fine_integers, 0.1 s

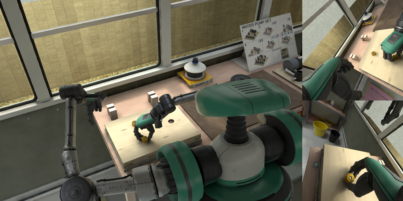R 423 202 69, 0 0 -100, 54 84 0, 19, tips 13 29 124, 25 65 125, 6 61 123, -10 42 56, -22 42 51. L 470 390 229, 0 0 -100, -87 49 0, 70, tips 15 -4 124, 21 -89 126, 4 -90 125, -13 -90 122, -28 -92 108. Base. Camera -435 434 950, 76 -24 -60, -34 -94 -6
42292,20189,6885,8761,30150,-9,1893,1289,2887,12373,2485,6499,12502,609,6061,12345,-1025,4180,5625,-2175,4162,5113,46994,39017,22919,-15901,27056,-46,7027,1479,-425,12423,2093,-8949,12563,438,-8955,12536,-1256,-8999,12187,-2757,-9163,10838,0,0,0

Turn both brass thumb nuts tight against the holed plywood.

42240,20393,6856,9114,30080,-46,413,1981,5579,11369,2153,5037,12016,613,5323,12030,-1062,4269,5584,-2116,4117,5142,47051,39088,22863,-15905,27062,-54,7051,1499,-364,12422,2097,-8930,12565,398,-8972,12564,-1262,-9043,12191,-2765,-9158,10846,-2,13,3
